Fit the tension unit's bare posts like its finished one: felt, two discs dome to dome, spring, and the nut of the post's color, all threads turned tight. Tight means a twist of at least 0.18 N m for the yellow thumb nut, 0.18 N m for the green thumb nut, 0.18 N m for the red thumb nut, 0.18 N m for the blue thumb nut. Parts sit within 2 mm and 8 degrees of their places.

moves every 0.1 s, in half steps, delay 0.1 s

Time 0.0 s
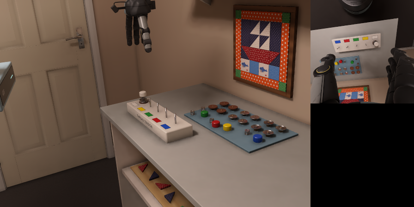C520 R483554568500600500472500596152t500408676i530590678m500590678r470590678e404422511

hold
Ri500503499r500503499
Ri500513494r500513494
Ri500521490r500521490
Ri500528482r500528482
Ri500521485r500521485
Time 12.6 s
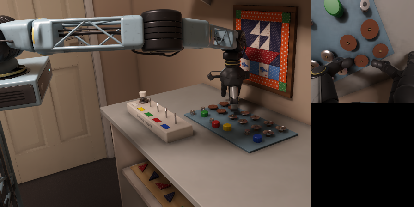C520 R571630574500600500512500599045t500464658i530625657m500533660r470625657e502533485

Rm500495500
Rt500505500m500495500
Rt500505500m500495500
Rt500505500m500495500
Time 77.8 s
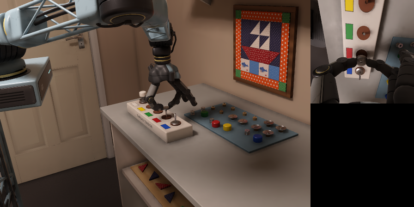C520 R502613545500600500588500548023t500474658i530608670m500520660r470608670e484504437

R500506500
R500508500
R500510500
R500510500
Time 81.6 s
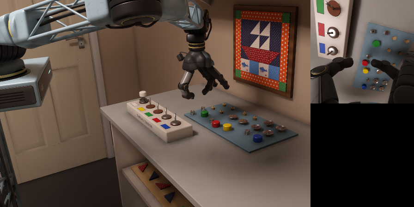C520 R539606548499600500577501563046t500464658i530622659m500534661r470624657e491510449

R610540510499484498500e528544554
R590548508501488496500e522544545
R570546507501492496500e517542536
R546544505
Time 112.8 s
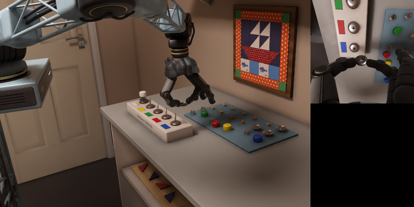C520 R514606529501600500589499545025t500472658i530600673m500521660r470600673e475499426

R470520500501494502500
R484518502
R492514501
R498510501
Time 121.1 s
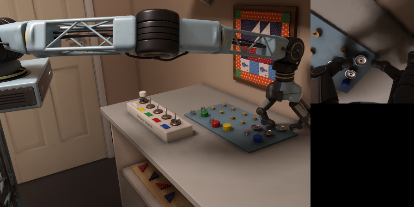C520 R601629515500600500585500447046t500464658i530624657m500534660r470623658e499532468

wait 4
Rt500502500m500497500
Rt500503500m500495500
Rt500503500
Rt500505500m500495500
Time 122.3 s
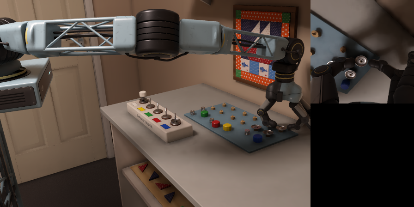C520 R601629515500600500585500447030t500471658i530624657m500525660r470623658e499532468

Rt500498500m500495500
Rt500499499i500499501m500499499r500501499
Rt500501498i500495505m500497498r500497502
Ri500493506r500493505
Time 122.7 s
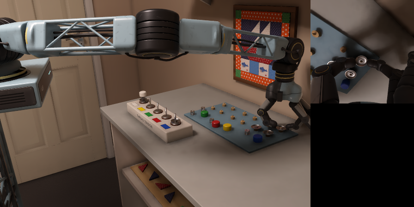C520 R602629515500600500585500447027t500471658i530624657m500522660r470623659e499532468

R500498500t500504499i500493506m500496499r500492506
R500496500i500492506r500495504
R500492500i500492506r500499501
R498488501i500492506r500501499
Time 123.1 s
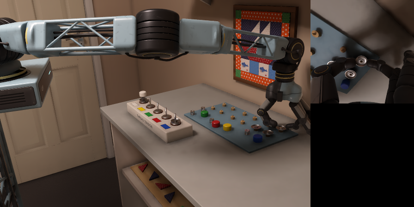C520 R602629515500600500585500447026t500472657i530616664m500521660r470610669e499532468

R498476501t500503499i500492505
R496460501i500494504e499482492
R479448506500496500500r500497502e492470471
R446444515500490500500i500496502r500495503
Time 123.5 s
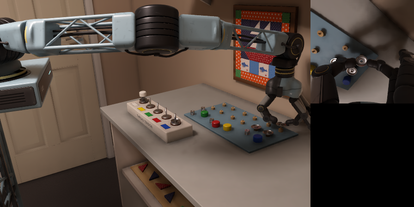C520 R601623515500600500585500447026t500472657i530607670m500522660r470611668e498527465

R419446523500482500500
R400456529501476502500e473442435
R389466533501470502500i500497501m500495498r500497502e468448435
R381470536501464502500e468454441
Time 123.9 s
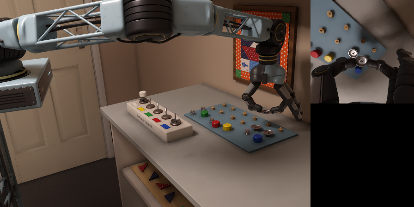C520 R583613520501600499592499460026t500472657i530603672m500522660r470606671e492514451

R377470536501460504500e469458448
R377476536499456504500e472464457
R377480536499454504500e474468463
R374482539501452504500e476470468
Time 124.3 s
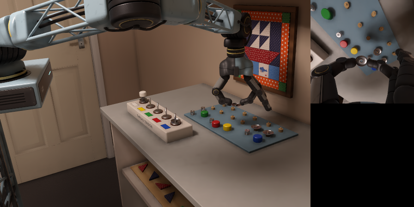C520 R558607528501600499599498488026t500472658i530601673m500522660r470604672e486505441

R372486539501452504500e480478473
R374490539501454502500e485482482
R376496538501456502500e487482488
R376500538499460504500e492484494
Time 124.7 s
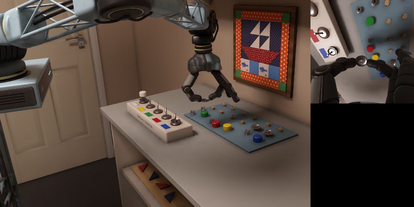C520 R531604536502600500598498522026t500472658i530601673m500521660r470604672e482500436

R383502535499466504500e497492499
R399504532501474502500e501498502
R420510526501482502500
R443518518501488504500
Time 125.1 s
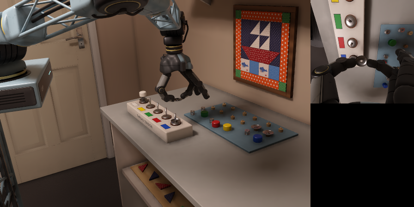C520 R509605542501600500590499543026t500472658i530601673m500521660r470604672e482498437

R462522513501492504500
R479522506501496502500
R491516503
R498510501e503510501
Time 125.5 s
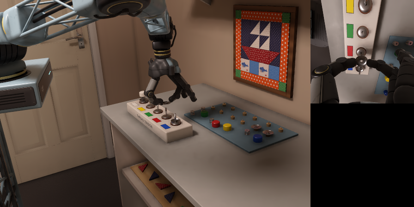C520 R502609545500600500588500548026t500472658i530601673m500521660r470604672e483499438

R500506500e503510501
Re501508497
hold
hold
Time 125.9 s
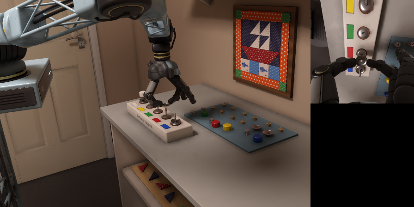C520 R501610545500600500588500548026t500472658i530601673m500521660r470604672e483501438

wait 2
R500502500
R500504500
R498508501
R498508501
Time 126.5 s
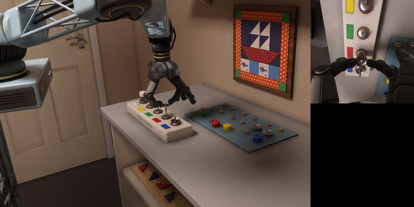C520 R501611545500600500588500548026t500472658i530601673m500521660r470604672e483501438

hold
R500502500
R500502500
R501504502
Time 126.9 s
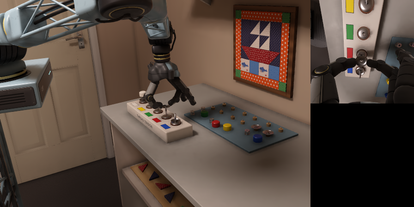C520 R501612545500600500588500548026t500472658i530601673m500521660r470604672e484502438

hold
R500502500
R499502498
R500504500
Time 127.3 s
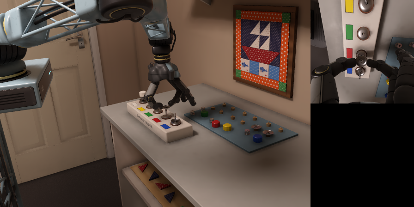C520 R501613545500600500588500548026t500472658i530601673m500521660r470604672e484502438

R500504500
R500506500
R500510500
R500512500
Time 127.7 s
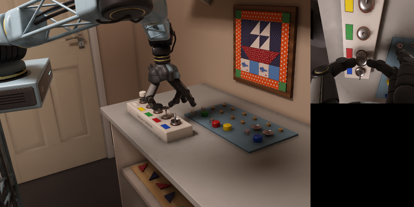C520 R501614545500600500588500548026t500472658i530601673m500521660r470604672e484502439

R500510500
R498510501
R498510501e503510503
R500510500e503510501
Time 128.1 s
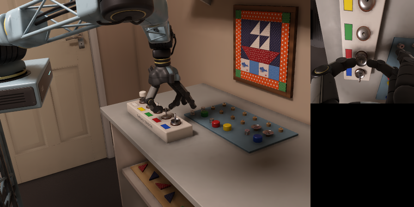C520 R501616545500600500588500548026t500472658i530601673m500521660r470604672e485504439

R500510500e502510499
R500510500e503508501
R500510500e503508501
R500510500
